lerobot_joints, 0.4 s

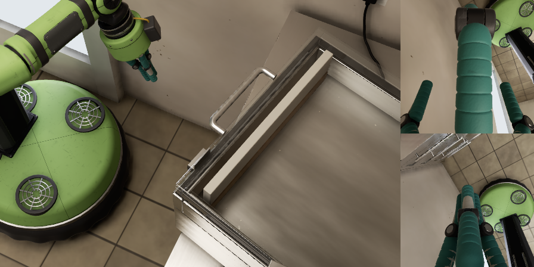R joints 110 26 -99 103 -93 80 -103, 520 -59 236, 36 1 -93, 1 -100 0, 2. L joints 145 -17 142 68 -147 -90 -26, 516 248 391, 0 0 -100, 0 -100 0, 102. Torso joints 819. Camera 891 -638 1378, -18 40 -90, 91 42 1
{"right_j1.pos": 110.4, "right_j2.pos": 26.4, "right_j3.pos": -99.5, "right_j4.pos": 103.3, "right_j5.pos": -93.1, "right_j6.pos": 80.1, "right_j7.pos": -103.5, "right_grip.pos": 2, "left_j1.pos": 144.8, "left_j2.pos": -17.0, "left_j3.pos": 142.4, "left_j4.pos": 67.7, "left_j5.pos": -147.3, "left_j6.pos": -90.4, "left_j7.pos": -25.5, "left_grip.pos": 100, "t1.pos": 818.9}

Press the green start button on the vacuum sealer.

{"right_j1.pos": 103.5, "right_j2.pos": 16.6, "right_j3.pos": -107.5, "right_j4.pos": 102.1, "right_j5.pos": -121.8, "right_j6.pos": 71.4, "right_j7.pos": -86.9, "right_grip.pos": 0, "left_j1.pos": 144.8, "left_j2.pos": -16.9, "left_j3.pos": 142.4, "left_j4.pos": 67.7, "left_j5.pos": -147.3, "left_j6.pos": -90.5, "left_j7.pos": -25.5, "left_grip.pos": 100, "t1.pos": 818.8}
